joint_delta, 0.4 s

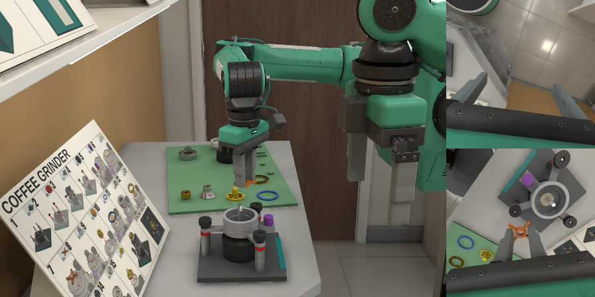R joints 96 5 -86 93 -84 94 -46, 505 102 1031, -1 -1 -100, 72 69 -1, 24. L joints 165 80 -136 100 -75 116 -162, 430 559 1201, 0 0 -100, 0 100 0, 110. Torso joints 610. Camera 674 1087 1457, -12 -93 -34, -99 13 -3

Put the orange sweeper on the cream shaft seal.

R501409497377490495466495 L500499500501502500502500
